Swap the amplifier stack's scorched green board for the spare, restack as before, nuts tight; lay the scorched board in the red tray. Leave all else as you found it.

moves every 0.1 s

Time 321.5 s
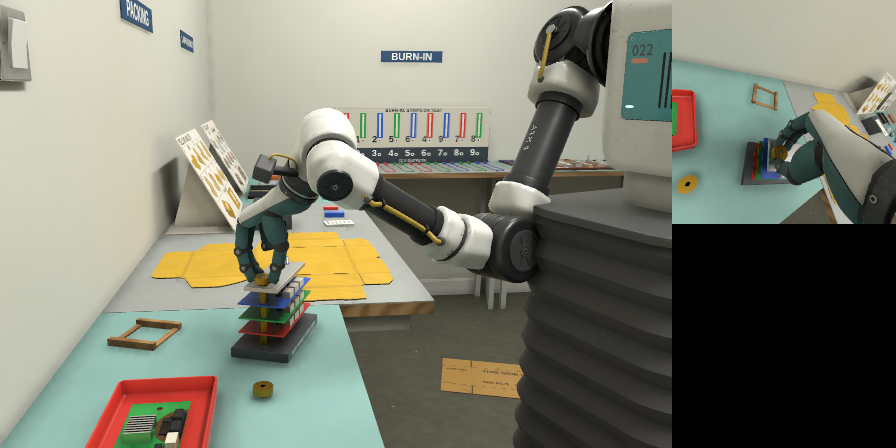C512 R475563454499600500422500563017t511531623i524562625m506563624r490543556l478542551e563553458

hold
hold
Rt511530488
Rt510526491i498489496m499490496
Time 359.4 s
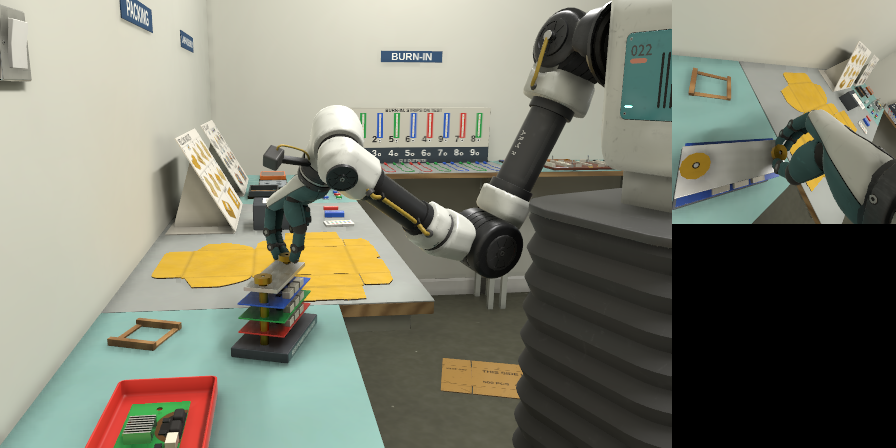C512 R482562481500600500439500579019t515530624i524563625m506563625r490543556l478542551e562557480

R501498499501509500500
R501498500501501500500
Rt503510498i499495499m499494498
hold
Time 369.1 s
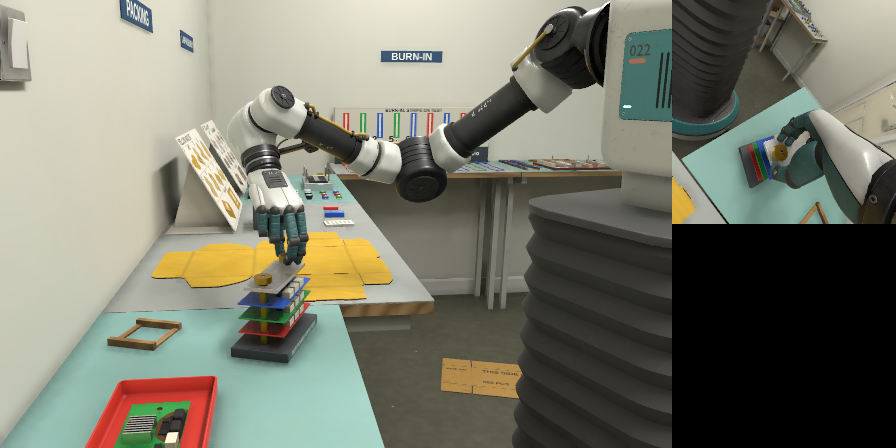C512 R481562481500600500547500412036t515521624i523572625m506572625r490540566l479539560e541533521

hold
Rt500501500i500499500
Rt500512500i500489500m500489500
hold
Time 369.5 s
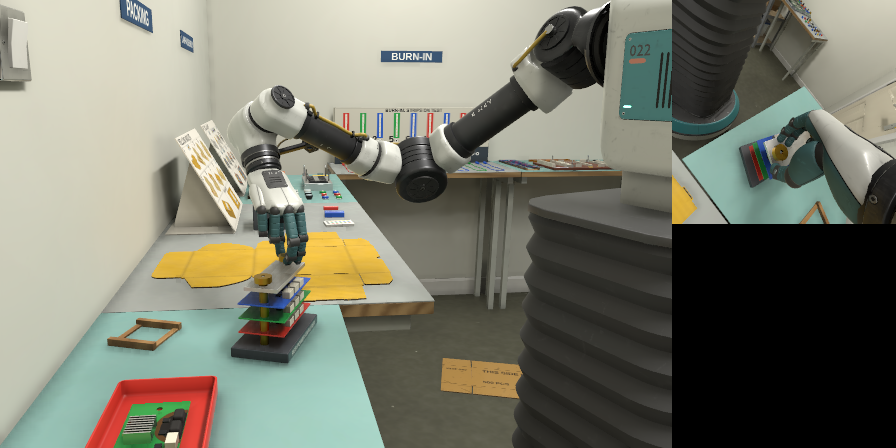C512 R481563481500600500547500412030t515524624i523569626m506570625r490540566l479539560e541533521

Rt500505500i500494500m500493500
Rm500500499
Rt501506498i499495499m500498499r500500499l500500499
Rt502512497i499493498m500495498r500500497l500500497
Rt502514496i499491497m500493498l501500497
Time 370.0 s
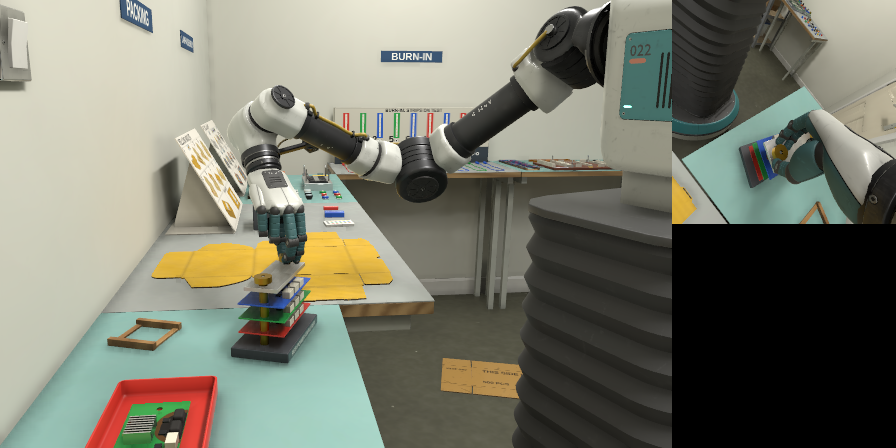C512 R481563481500600500547500412020t515530624i524565626m506565625r490540565l479539558e541533521

Rr500500497
R501498500501514500500t501514496i499490497m500493498r500500497l501501498
R501498500501534500500l501500498
R502498501500550500500r500500497l500500498
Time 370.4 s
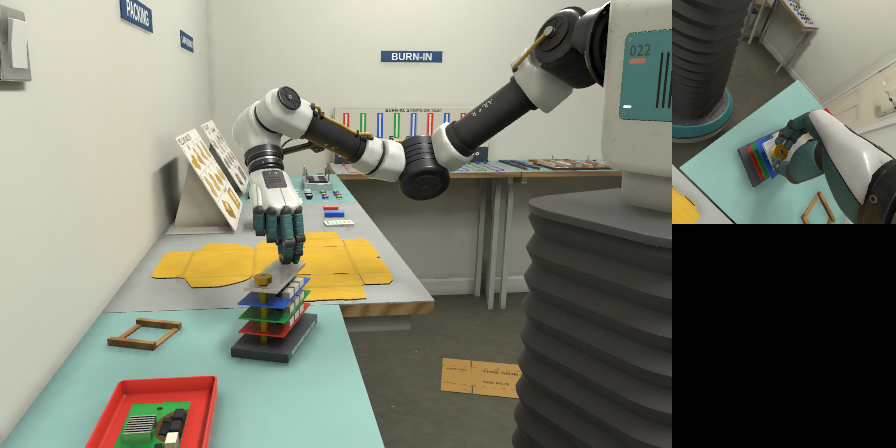C512 R481563481500600501529501404018t514531624i525564626m506564625r491540561l479540555e544532527

R502498501500553501500t502513496l500500498
R502499501500552501500t503513496r499500497l500500498
R501499500500549501500
R501498499500546501500t504512497m500492497r500501498l500501498
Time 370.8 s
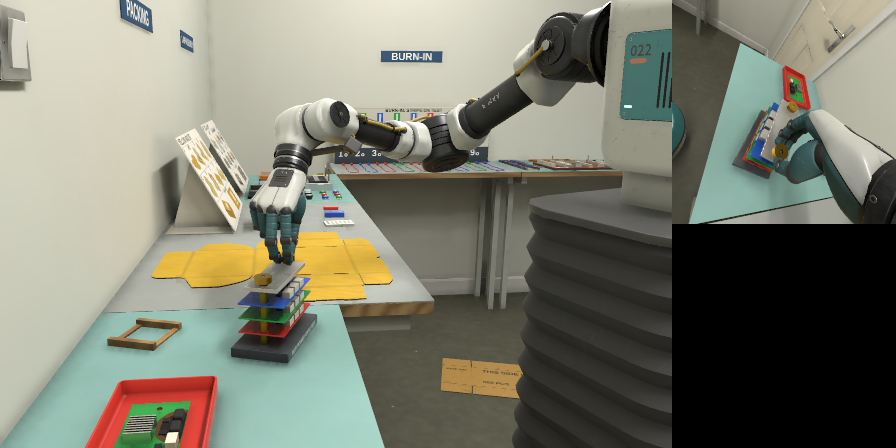C512 R482563481500600501462501407018t514532624i525565626m506565626r490540558l479540553e556522546

R501498499500544501500
R501499499500545501500
R501499499500546501500t503513496i497489497r499502499l500501499
R501498499500546501500
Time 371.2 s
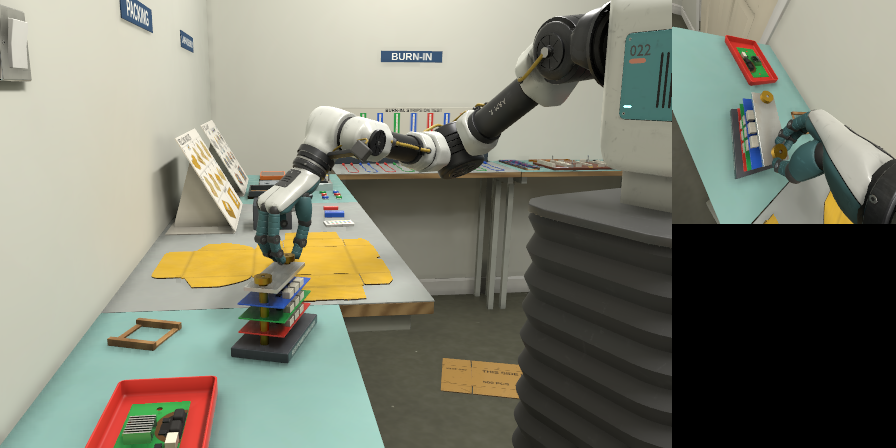C512 R482563481500600501417500444018t515531624i525564626m507564625r490541557l479541551e563529545

R501498499500546500500
R500498499500547500500t502511497i498490497m499494498r500501500
R500499499501547500500t501510497i498491497m499495498
R501499499502549500500t501512497
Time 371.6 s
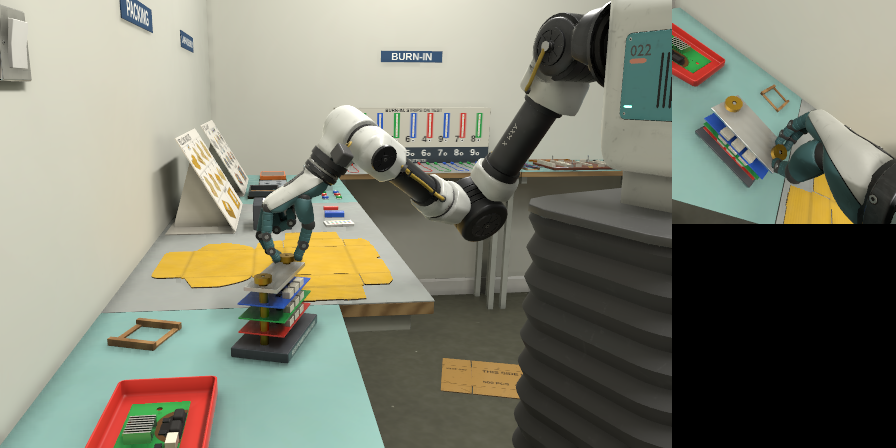C512 R482563481500600499400500503019t516530624i524564626m506563625r490543556l478541551e567554515

R501499499502552500500t502514496i498491497
R501498500501555500500t502515496m500495498
R501498500501557500500
R501498500502548500500
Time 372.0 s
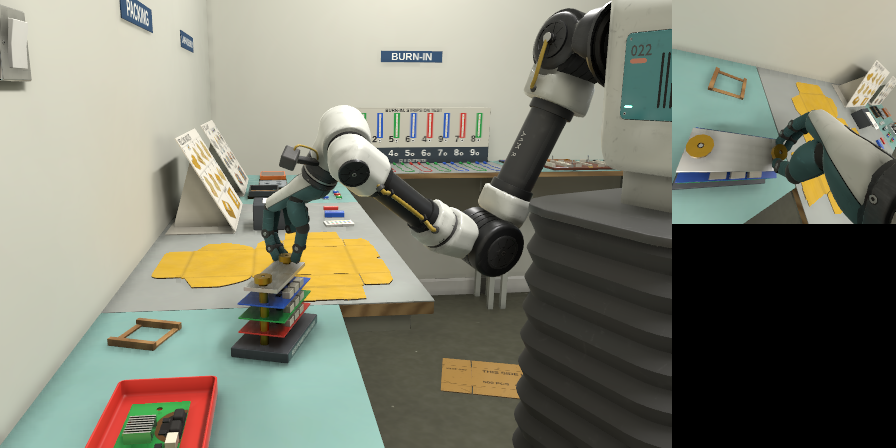C512 R482563481500600499427501568018t515530624i524564626m506563625r490543556l478541551e564558484

R501498500502528500500t502512497i499491498m500496498
R501498500t502510497i499492498
hold
Rm500496499
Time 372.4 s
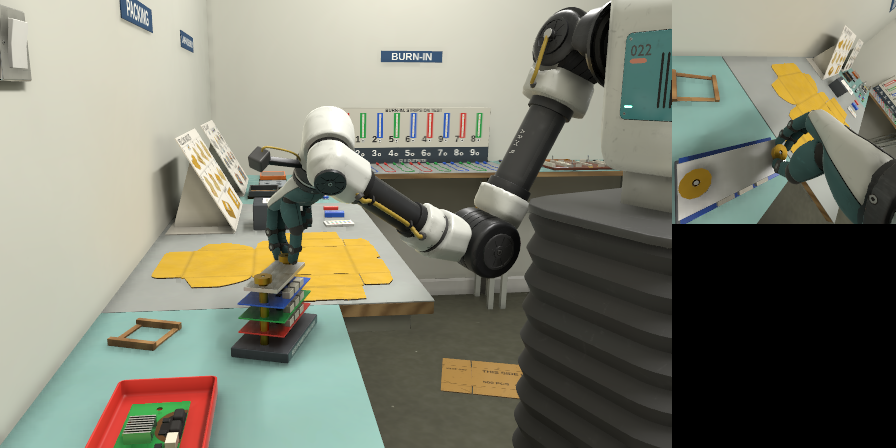C512 R482563481500600500446500584019t515530624i524564626m506563625r490543556l478541551e561557478

Rt502508498i499494498m500497499
R501498500500498500500t501503500i500498500m500499500
R501498500500495500500t500499500i500501500m500501500
R501498500500478500500t500497500i500503500m500503500
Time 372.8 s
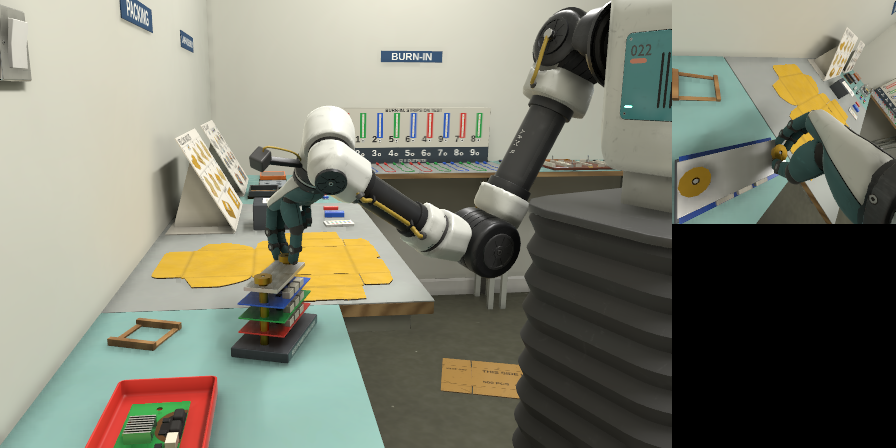C512 R482563481500600500444500583021t515528625i525565626m506564625r490543556l478541551e561557479

R501499500500460500500t500496500i500505500m500505500
R501499501500447500500t500493500i499508500m500509500r500499504l501498502
R501498501500444500500t500495500i499505500m500506500l500498505
R501497500500446500500m500503500r500497504l500499504
